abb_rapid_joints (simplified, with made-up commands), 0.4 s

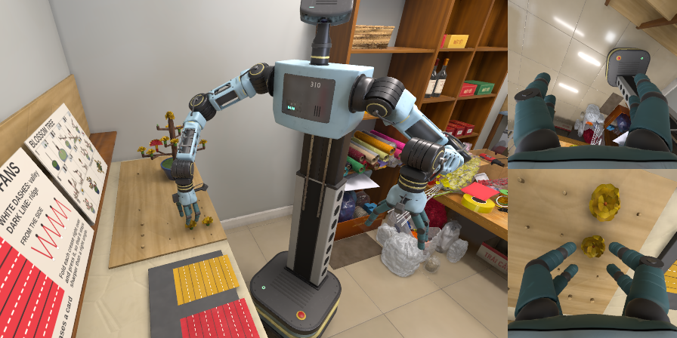R joints 51 49 -87 82 67 -61 -39, 448 -288 75, -1 0 -100, 23 97 0, 44, tips 19 -30 131, 19 30 131, -19 30 131, -19 -30 131. L joints -39 43 40 139 59 -110 102, 260 397 286, 0 0 -100, 0 -100 0, 112, tips 19 66 131, 19 -66 131, -19 -66 131, -19 66 131. Torso joints 851. Base. Camera 928 460 751, -67 -57 -47, -65 76 2
T_ROB_R: MoveAbsJ [51.4,49.5,-87.5,81.7,67.1,-60.7,-38.8], v10, fine, tool0;
T_ROB_R: g_MoveTo 43.8;
T_ROB_R: Set_thumb [18.9,-29.7,131.4];
T_ROB_R: Set_index [18.6,30.3,130.6];
T_ROB_R: Set_middle [-18.6,29.9,130.7];
T_ROB_R: Set_ring [-18.6,-30.4,130.5];
T_ROB_L: MoveAbsJ [-38.6,42.6,39.7,138.7,59.0,-109.8,102.2], v10, fine, tool0;
T_ROB_L: g_MoveTo 111.7;
T_ROB_L: Set_thumb [18.6,66.1,131.0];
T_ROB_L: Set_index [18.6,-66.1,131.0];
T_ROB_L: Set_middle [-18.6,-66.1,131.0];
T_ROB_L: Set_ring [-18.6,66.1,131.0];
Set_torso [851.2];
Set_base [0.0,0.0,0.0];

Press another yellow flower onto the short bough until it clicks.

T_ROB_R: MoveAbsJ [50.6,48.9,-87.7,80.8,66.5,-59.3,-39.2], v10, fine, tool0;
T_ROB_R: g_MoveTo 39.4;
T_ROB_R: Set_thumb [18.9,-25.7,131.4];
T_ROB_R: Set_index [18.6,27.3,131.6];
T_ROB_R: Set_middle [-18.6,26.9,131.7];
T_ROB_R: Set_ring [-18.6,-27.3,131.5];
